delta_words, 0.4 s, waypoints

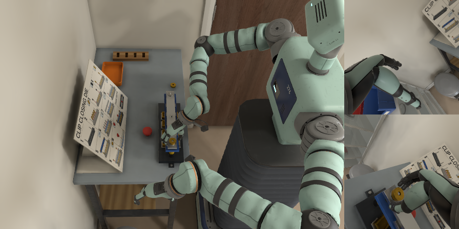R 58 1058 688, 0 100 0, -93 0 -37, 42, tips 12 12 104, 20 66 106, 5 66 105. L -5 872 359, 0 100 0, 100 0 3, 81, tips 13 10 103, 18 -89 104, 3 -90 105. Base. Camera 1195, 4 79 61, 100 -5 0

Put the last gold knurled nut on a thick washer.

R left 1 up 23 away 3 open 4t500498500i500502500m500503500 L right 0 B500500500
